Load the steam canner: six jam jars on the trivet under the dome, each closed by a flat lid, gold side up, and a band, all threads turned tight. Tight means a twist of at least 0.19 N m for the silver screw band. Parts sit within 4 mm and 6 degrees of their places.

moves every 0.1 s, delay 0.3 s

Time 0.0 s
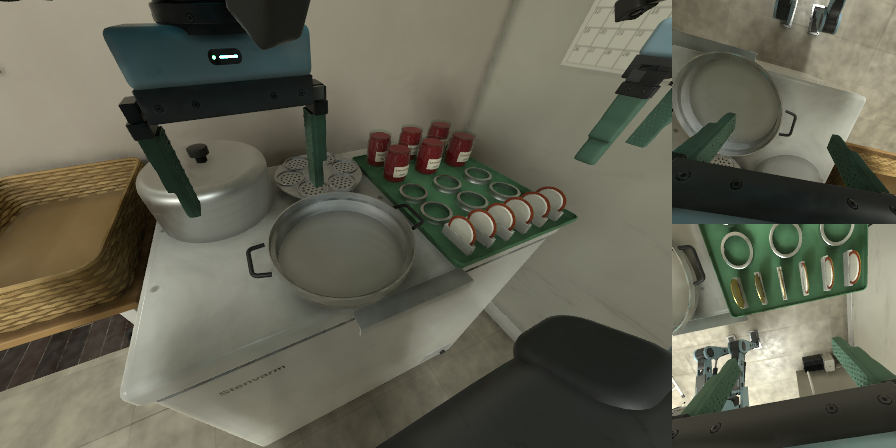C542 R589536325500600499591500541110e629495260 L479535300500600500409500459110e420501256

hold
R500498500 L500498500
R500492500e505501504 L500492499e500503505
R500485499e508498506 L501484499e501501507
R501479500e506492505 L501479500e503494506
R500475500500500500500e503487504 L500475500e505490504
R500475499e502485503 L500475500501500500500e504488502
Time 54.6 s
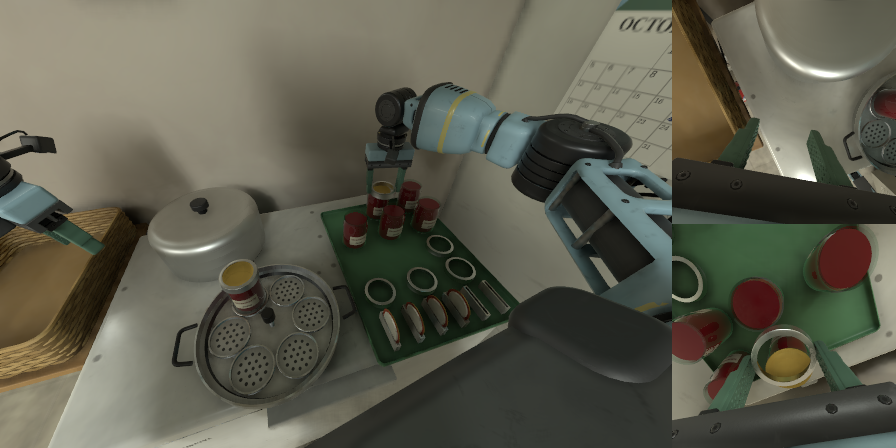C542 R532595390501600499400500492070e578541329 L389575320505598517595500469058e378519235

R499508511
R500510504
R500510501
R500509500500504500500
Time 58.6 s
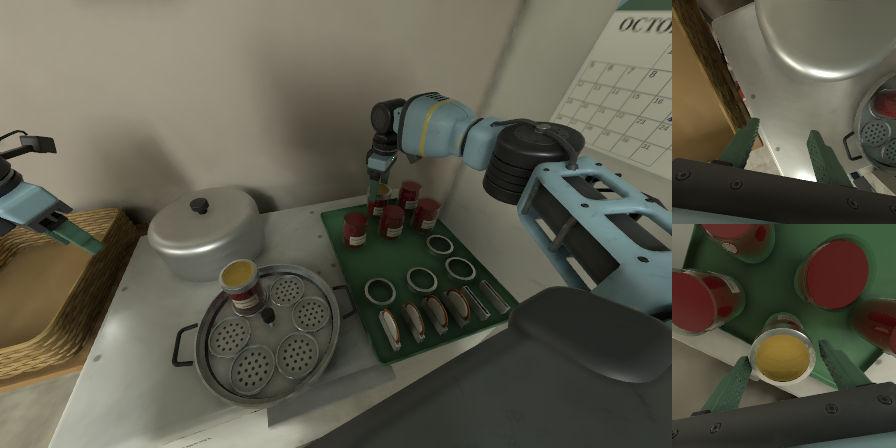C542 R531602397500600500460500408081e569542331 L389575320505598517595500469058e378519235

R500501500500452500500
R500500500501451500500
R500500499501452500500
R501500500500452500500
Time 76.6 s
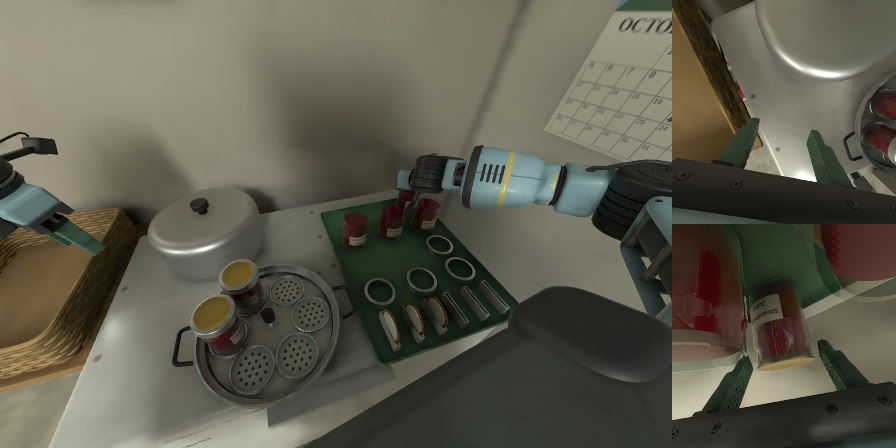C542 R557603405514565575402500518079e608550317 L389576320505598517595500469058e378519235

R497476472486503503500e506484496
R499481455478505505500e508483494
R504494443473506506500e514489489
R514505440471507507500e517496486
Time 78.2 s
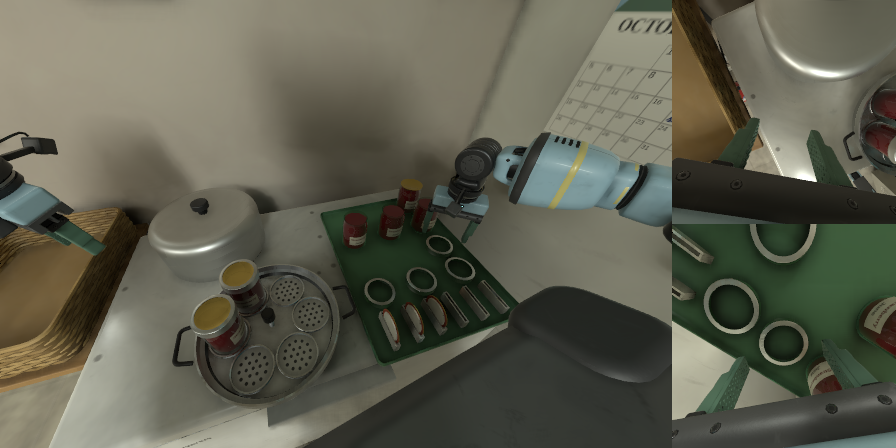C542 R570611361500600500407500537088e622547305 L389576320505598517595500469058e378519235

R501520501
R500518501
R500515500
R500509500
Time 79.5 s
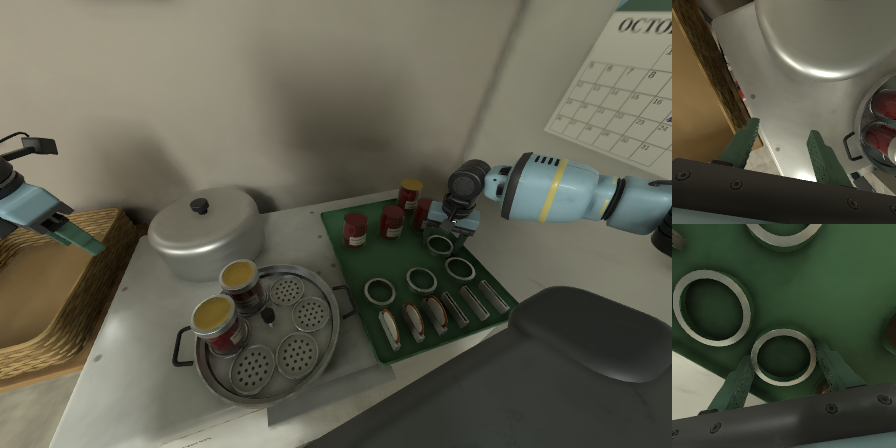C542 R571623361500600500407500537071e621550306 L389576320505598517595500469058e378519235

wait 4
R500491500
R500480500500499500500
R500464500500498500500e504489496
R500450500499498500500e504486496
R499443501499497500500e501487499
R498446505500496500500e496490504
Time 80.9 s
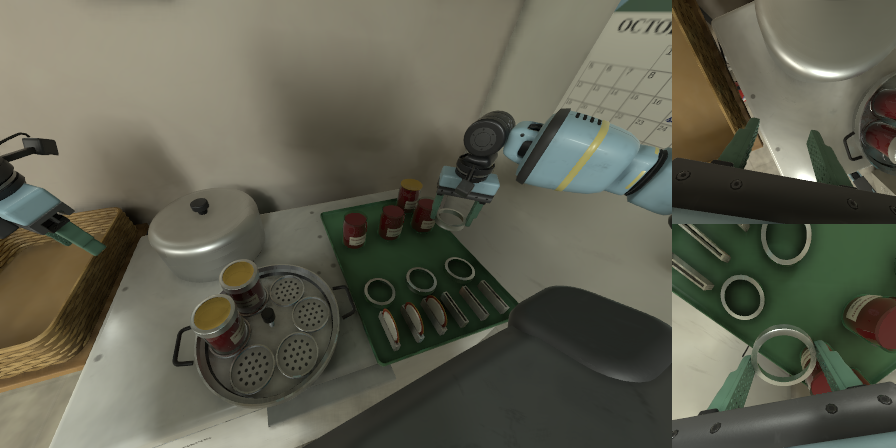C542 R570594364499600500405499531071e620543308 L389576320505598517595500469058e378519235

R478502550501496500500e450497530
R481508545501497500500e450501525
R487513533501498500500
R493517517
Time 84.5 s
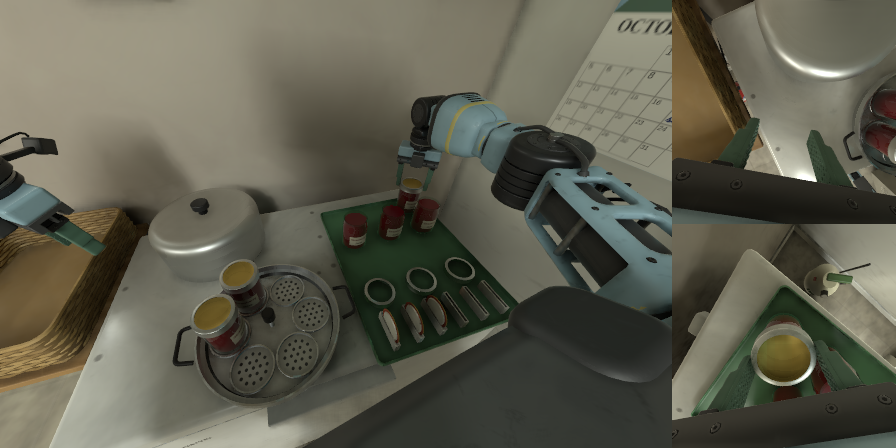C542 R557602405501600500582499443071e574545330 L389576320505598517595500469058e378519235

R500506501500558501500e501499499
R500505501500558501500
R500505500500558500500
R500505500500554500500
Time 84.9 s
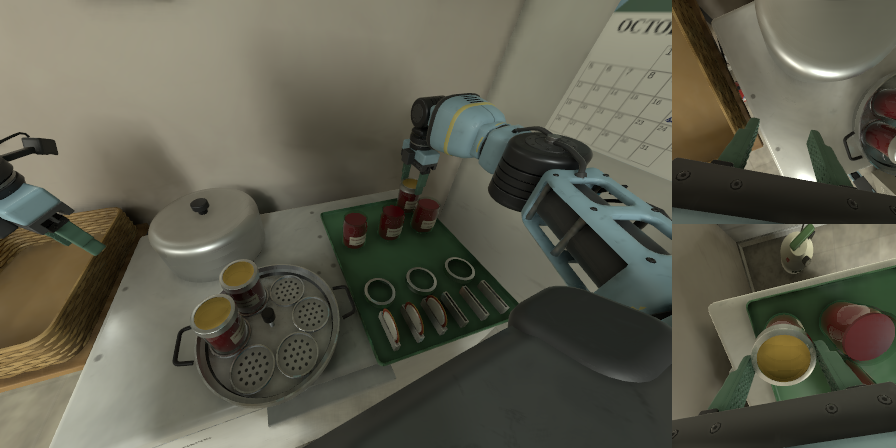C542 R557602405500600500509500400071e573545331 L389576320505598517595500469058e378519235

R500503500500534500500
R500502500500512500510
R500501500
hold
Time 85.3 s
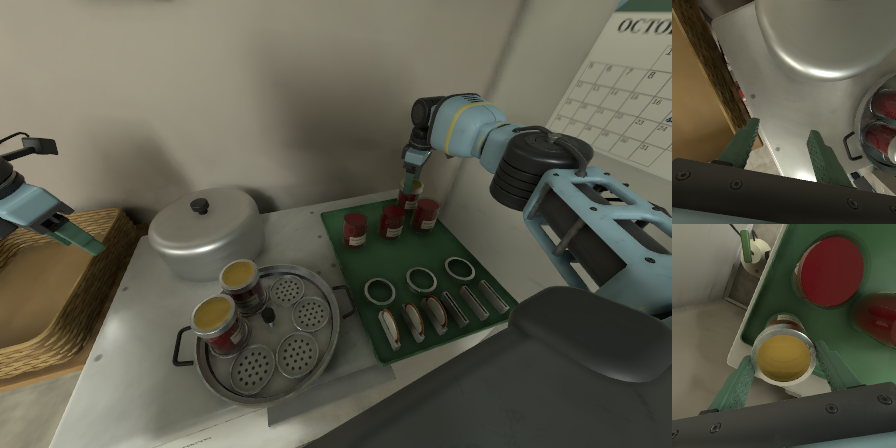C542 R557603406500600500435500424071e574546330 L389576320505598517595500469058e378519235

hold
R500500500500498500500
R500500500500486500500
R500500500500472500500
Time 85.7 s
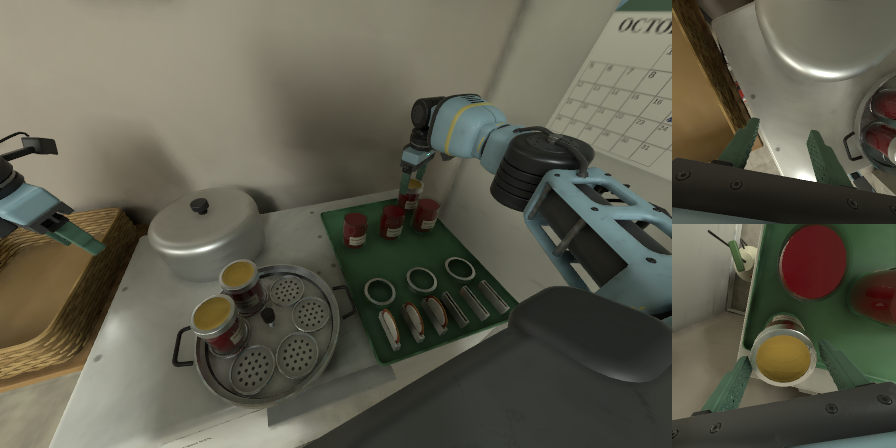C542 R557603406500600500431500427081e574546330 L389576320505598517595500469058e378519235

R500500499500460500500
R501500499500453500500e501498501
R501500500500451500500
R500500500500450500500
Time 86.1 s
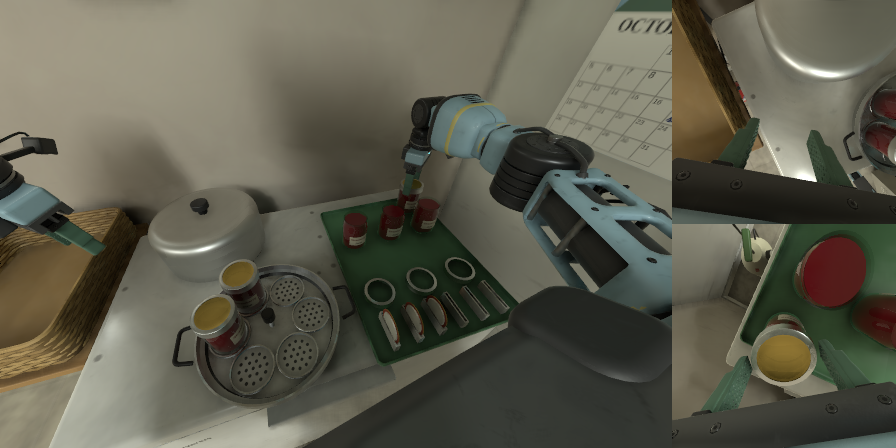C542 R557603405500600500464500407081e574546330 L389576320505598517595500469058e378519235

R500501500500450499500
R500501500501451499500
R500500500500451500500
R501500500500451500500e499497500
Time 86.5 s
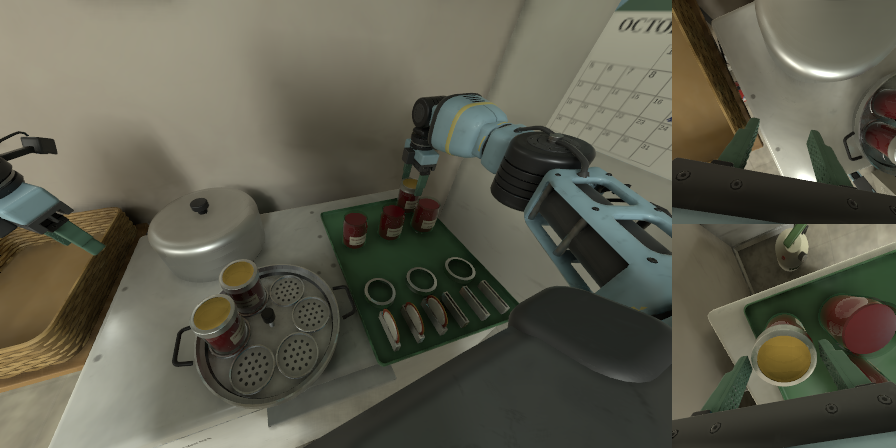C542 R557603405500600500538500408081e574546330 L389576320505598517595500469058e378519235

R499500500500456500500
R500500500500465500500
R500501499500480500500
R501500500500494500460
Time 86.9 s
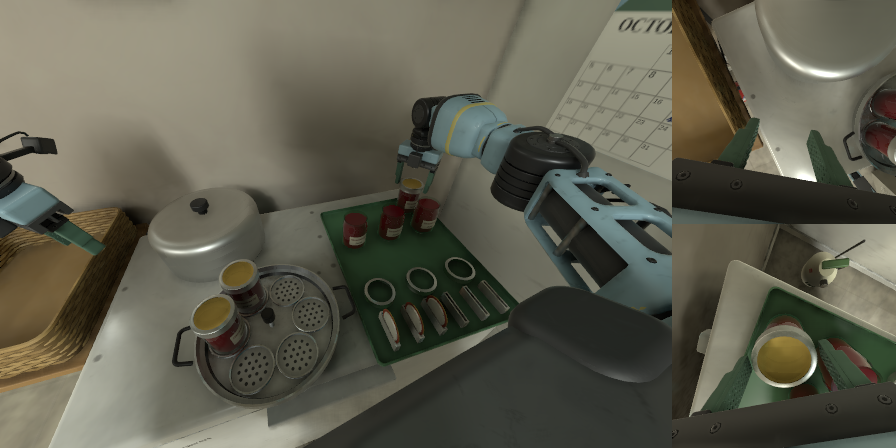C542 R557603405500600500590500456081e574545330 L389576320505598517595500469058e378519235

R500500500500499500460
R499500500500500500460
R500500500500500500490
R500501500500500500490
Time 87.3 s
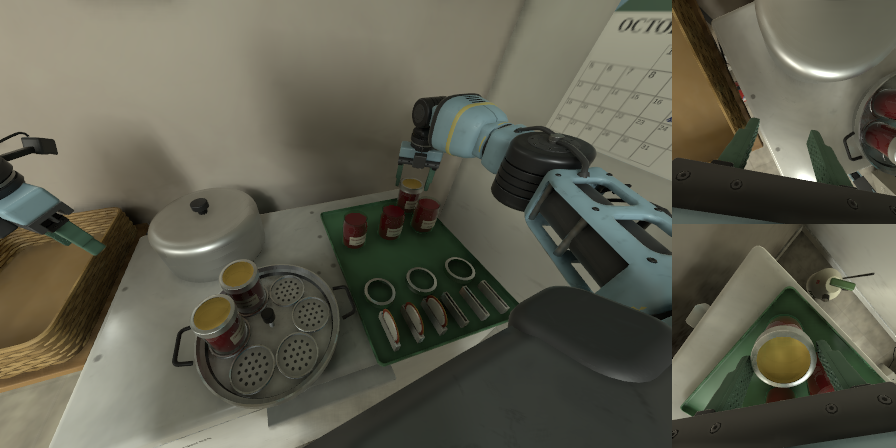C542 R557603405500600500596500472070e574545330 L389576320505598517595500469058e378519235

R500502500500500500490
R500504500
hold
hold
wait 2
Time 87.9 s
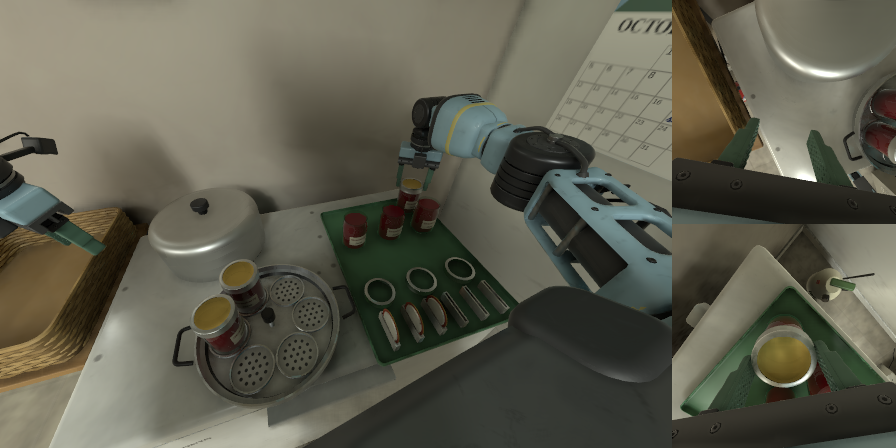C542 R557603406500600500596500473070e574546330 L389576320505598517595500469058e378519235

R500506500500508500500
R500509500500521500500
R500511500500531500500
R500512500499537500500
R500513500499538500500
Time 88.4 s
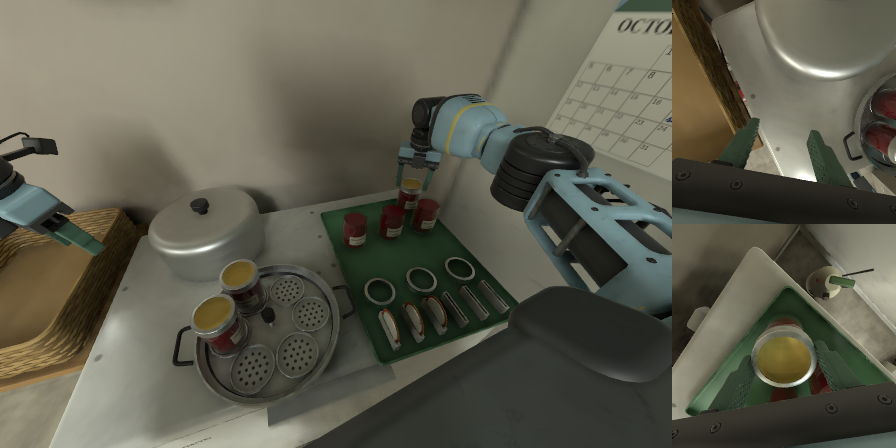C542 R557603406500600500591500459070e574546331 L389576320505598517595500469058e378519235

R500513500499532500500
R500513500499526500500
R500514500499523500500
R500514500499521501500
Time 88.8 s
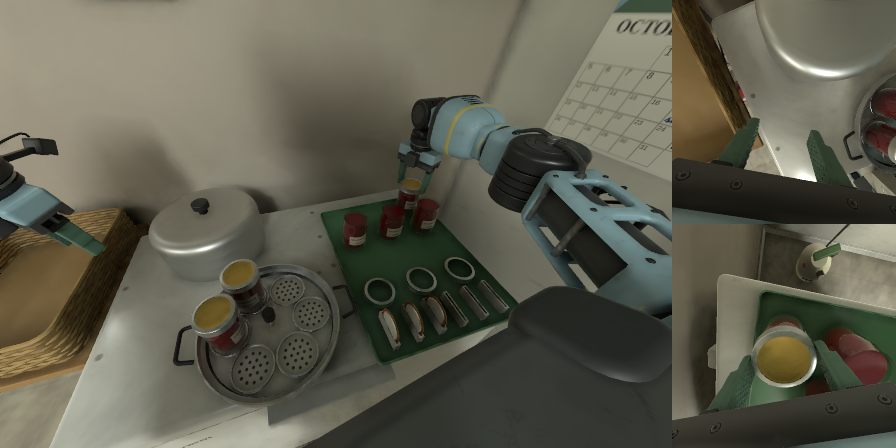C542 R557603406500600500558500419070e574546331 L389576320505598517595500469058e378519235

R500514500499516501500
R500502502500496500500 L500501502
hold
hold
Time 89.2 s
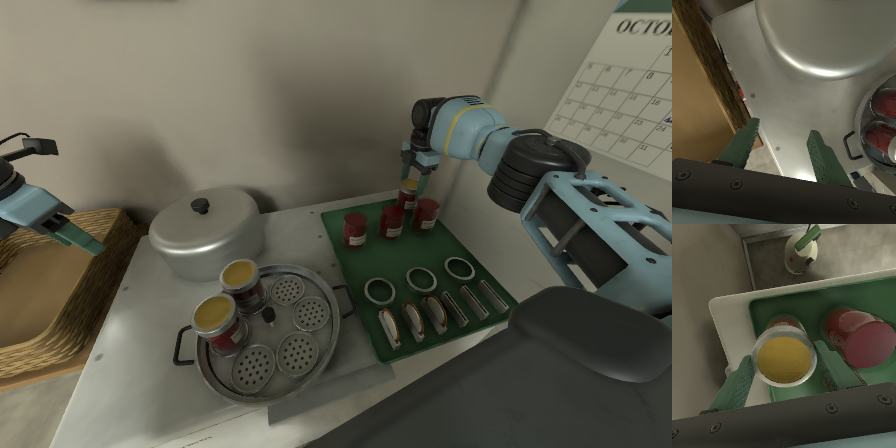C542 R557603406500600500533500406070e574547331 L389576320505598517595500469058e378519235

hold
hold
R500492500
R499480499500499499500
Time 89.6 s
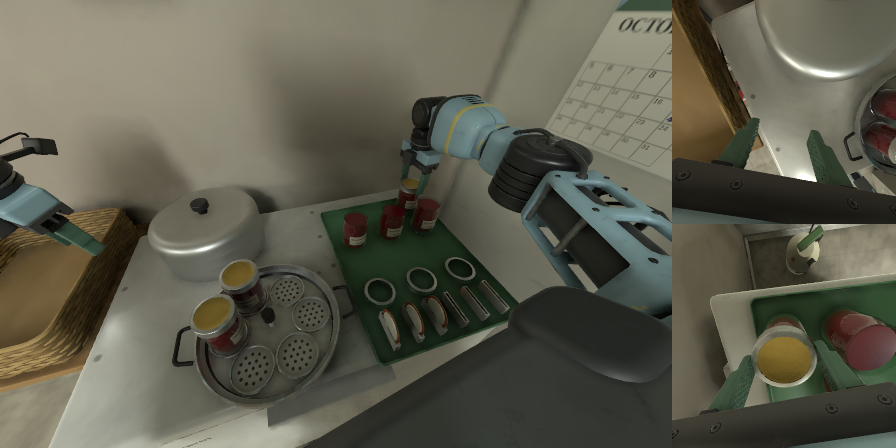C542 R557603406500600500541500409070e574546330 L389576320505598517595500469058e378519235

R491463492500492500500
R482452484500484500500 L500500499
R478449479500478500500
R475452476500474500500e512477495
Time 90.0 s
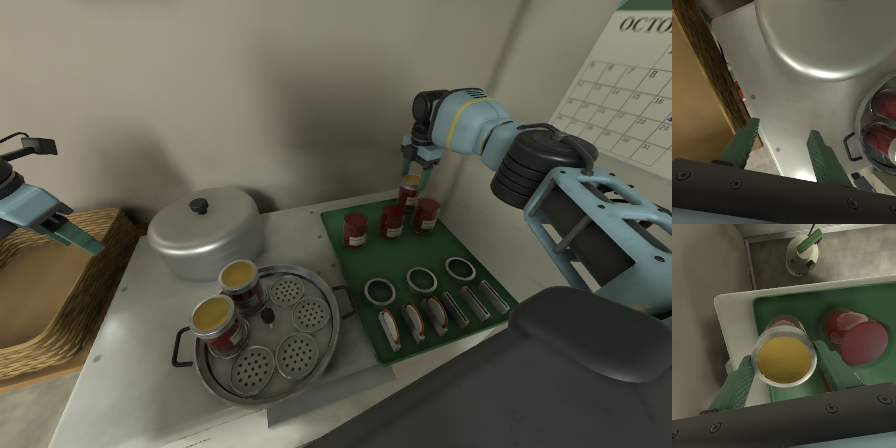C542 R556595404501600500545500411070e576543329 L389576320505599517595500469058e378519234

R470458472500469500500e510480495
R466465468499464500500e506486496
R461476464499462500500e503489497
R459485462500461500500
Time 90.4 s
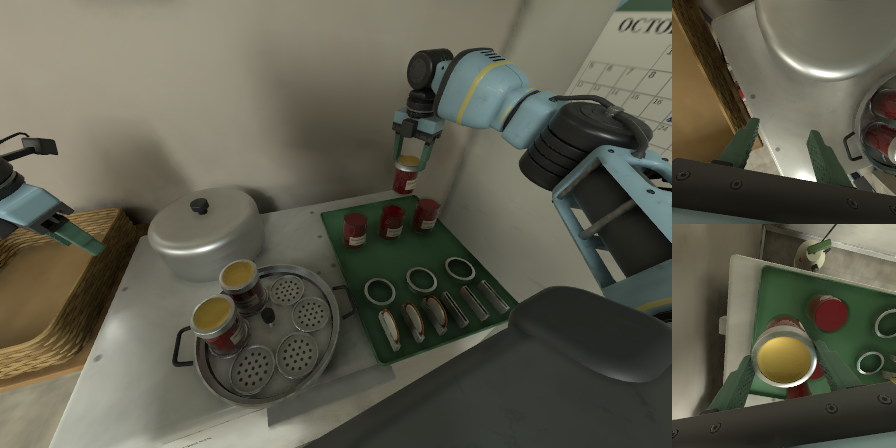C542 R545575394501600501576500435070e582534328 L389576320505598517595500469058e378519235

R457491460500461501500
R457500459499461500500
R456499460499461500500e488499503
R456499459499461500500e485497503
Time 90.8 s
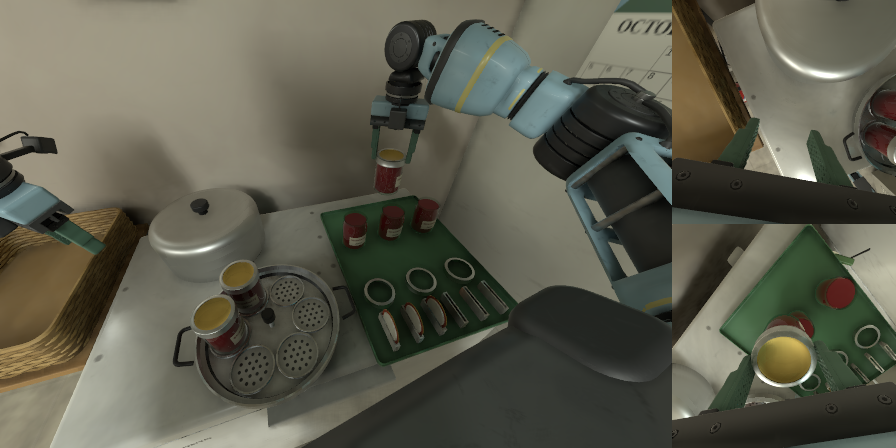C542 R527568378501600501599499488070e583531327 L389577320505599516595500469058e378519235

R457499459500462500500e481499504
R457499460500463500500e477499504
R457500460500465500500e475496503
R457501460499467500500
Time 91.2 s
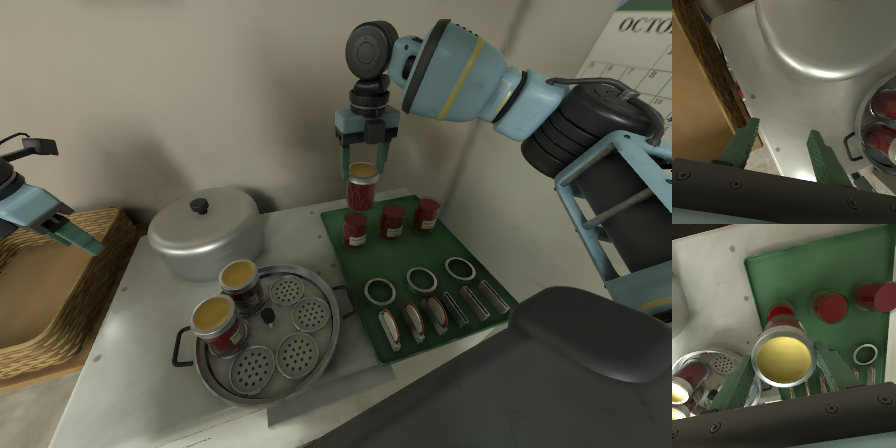C542 R509568359501600500589499546070e577531328 L389576320505599516595500469058e378519235

R458500460499469500500
R458501460500470500500
R458504461500474500500
R460504463500479500500e463498497
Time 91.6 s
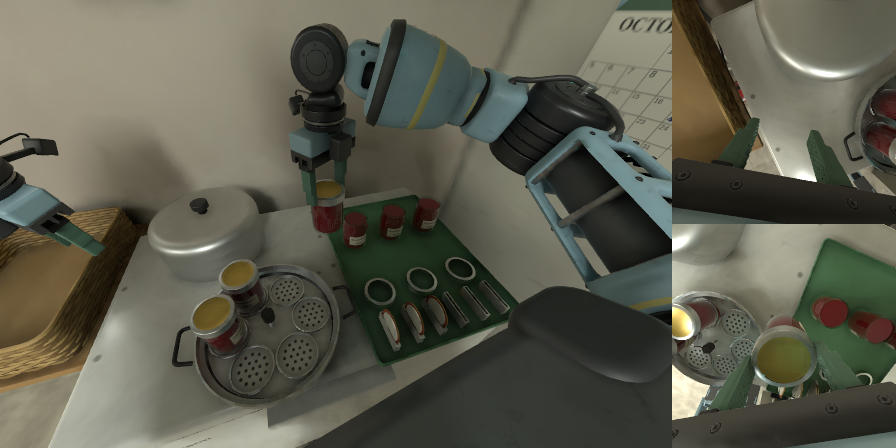C542 R490568342501600500554500584070e564530329 L389576320505598517595500469058e378519234

R470504471500485501500e473499497
R480503481500491501500e483498497
R491501491e491498498
Re497498499
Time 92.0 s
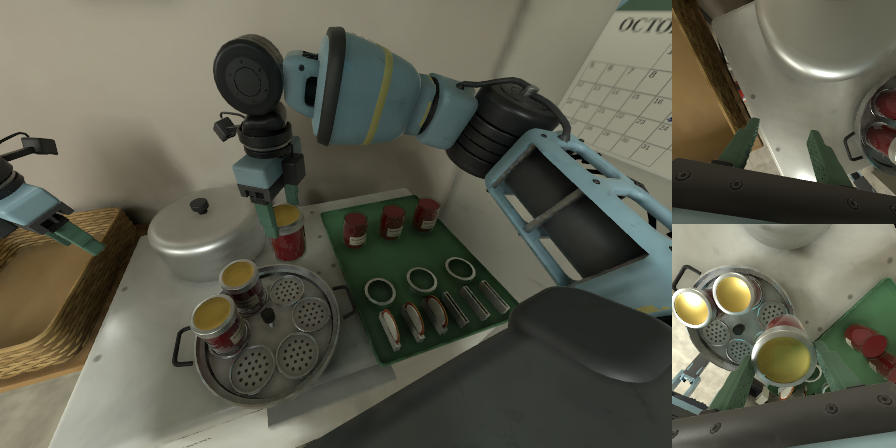C542 R473570326500600500523500597070e549530328 L389576320505598517595500469058e378519234

hold
R501499501500500500500
hold
hold
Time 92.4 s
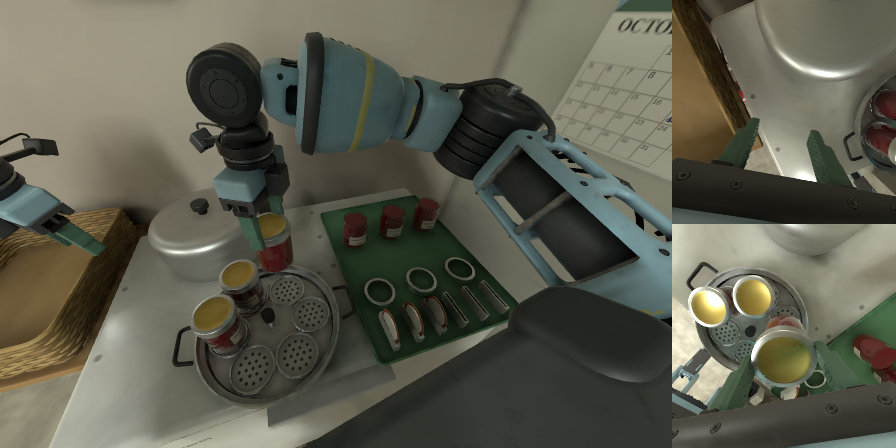C542 R471571324500600500520500598070e546530328 L389576320505598517595500469058e378519235

R501505499
R503515499
R503527499
R501535500
R500538499
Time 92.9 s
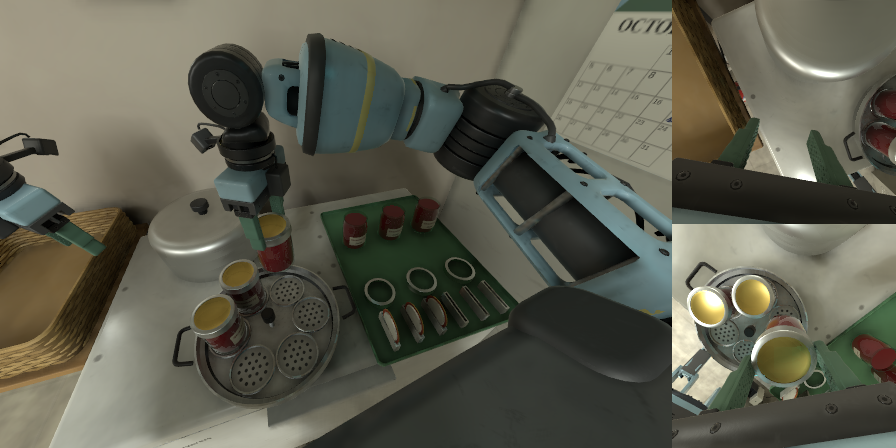C542 R471573324500600500520500598070e547532329 L389576320505598517595500469058e378519235

R500536500
R500527500
R501518500e502507501
R501511500e500503500
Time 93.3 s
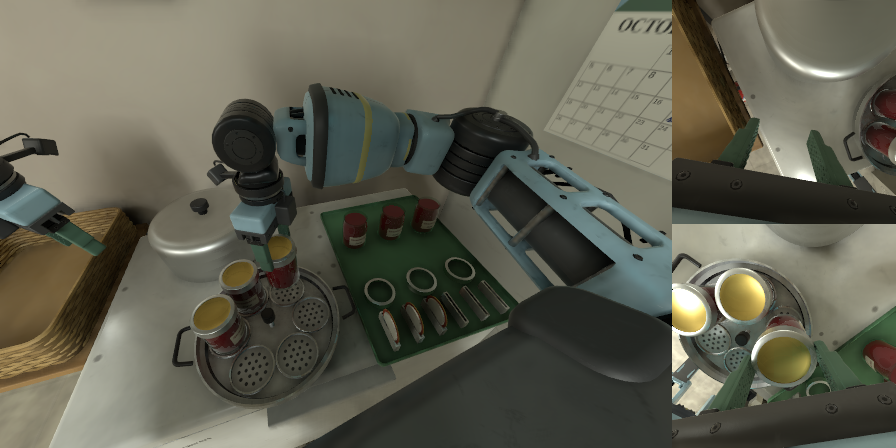C542 R472589323500600500520500598070e548541330 L389576320505598517595500469058e378519235

R500507499e500503500
R499503499e499501500
Re499501500
hold
